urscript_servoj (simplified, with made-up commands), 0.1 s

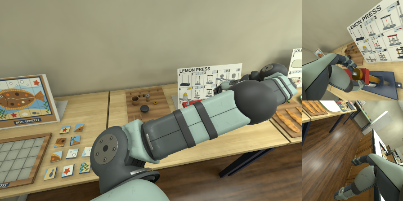R joints 167 21 31 130 52 -10 19, 445 -221 1182, 0 0 -100, 91 -42 0, 81, tips 13 -8 103, 20 86 105, 5 88 106, -9 34 55. L joints 116 -13 -23 53 43 -80 74, 574 325 1119, 0 0 -100, 48 -88 0, 36, tips 13 -15 104, 20 -63 106, 6 -63 105, -9 -34 55. Torso joints 818. Base. Head 65 46. Camera 90 72 1552, 29 63 -72, 91 -42 0
right: servoj([2.9210, 0.3740, 0.5398, 2.2638, 0.9032, -0.1672, 0.3375])
right: rq_move(0)
right: set_thumb([0.013, -0.008, 0.103])
right: set_index([0.020, 0.086, 0.105])
right: set_middle([0.005, 0.088, 0.106])
right: set_ring([-0.009, 0.034, 0.055])
left: servoj([2.0251, -0.2297, -0.3997, 0.9243, 0.7579, -1.4038, 1.2904])
left: rq_move(141)
left: set_thumb([0.013, -0.015, 0.104])
left: set_index([0.020, -0.063, 0.106])
left: set_middle([0.006, -0.063, 0.105])
left: set_ring([-0.009, -0.034, 0.055])
set_torso([0.818])
set_base([0.000, 0.000, 0.0000])
set_head([1.1374, 0.8089])

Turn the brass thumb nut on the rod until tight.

right: set_index([0.020, 0.088, 0.106])
right: set_middle([0.005, 0.088, 0.105])
right: set_ring([-0.009, 0.033, 0.055])
left: servoj([1.9844, -0.2306, -0.4570, 0.8656, 0.7455, -1.4835, 1.3161])
left: rq_move(166)
left: set_thumb([0.013, -0.019, 0.104])
left: set_index([0.020, -0.058, 0.106])
left: set_middle([0.006, -0.058, 0.105])
set_base([0.000, 0.000, -0.0003])
